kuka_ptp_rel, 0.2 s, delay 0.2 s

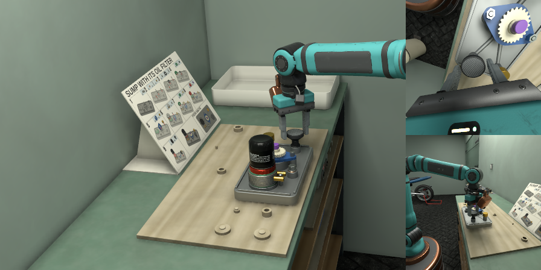R joints 36 -1 101 0 81 23, 529 -342 105, -1 1 -100, 86 51 0, 60. Camera 385 1150 788, 25 -88 -41, -97 -23 -10

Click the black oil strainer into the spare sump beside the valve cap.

PTP_REL {A1 -0.04, A2 -0.10, A3 -1.17, A4 0.00, A5 1.27, A6 0.04}
GRIP(64.6)
